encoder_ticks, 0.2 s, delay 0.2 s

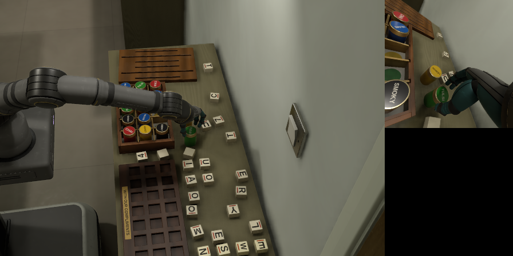R joints 41 48 41 80 1 37 -57, 603 -39 68, 0 0 -100, 78 63 0, 46, tips 13 10 105, 18 68 106, 3 68 105. Torso joints 489. Base. Camera 409 -987 1139, 14 66 -74, 98 -17 3
2515,2599,2517,2953,2059,2471,1403,46,13,10,105,18,68,106,3,68,105,489,0,0,2048

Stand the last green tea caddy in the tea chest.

2513,2614,2513,2957,2056,2454,1396,33,13,17,105,18,61,106,3,62,105,489,0,0,2048
